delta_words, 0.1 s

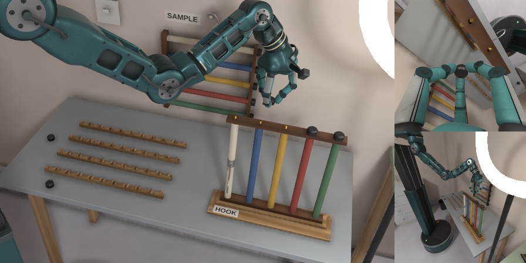R 208 679 946, -2 100 -4, -100 -2 -6, 19, tips 0 -17 152, 17 10 151, -15 8 151. Base. Camera 1759, 1 64 76, 100 -2 0

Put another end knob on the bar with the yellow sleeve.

R right 20 up 10 near 46 tipaway 1 ccw 1 tipright 1 close 15t500514493i481489489m518490489 B500500500
